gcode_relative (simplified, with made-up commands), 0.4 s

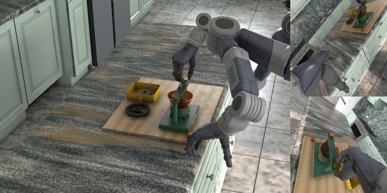R 483 -298 1041, 0 0 -100, 70 71 0, 24, tips 15 27 124, 24 66 126, 6 67 126, -10 40 66, -22 39 59. L 369 289 1084, 0 0 -100, -82 57 0, 96, tips 15 12 123, 21 -105 124, 4 -106 125, -13 -107 122, -28 -104 102. Base. Camera 384 1392 1865, 14 -87 -47, -99 -14 -3

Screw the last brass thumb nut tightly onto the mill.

T1 G91 G1 X-0.3 Y-0.8 Z0.3 A0.0 B0.0 C12.9 S19.5
T1 M100 (thumb) 0.2 2.9 -0.9
T1 M100 (index) 0.1 -2.1 -0.7
T1 M100 (middle) 0.0 -1.8 -0.7
T2 G91 G1 X-0.3 Y0.0 Z0.1
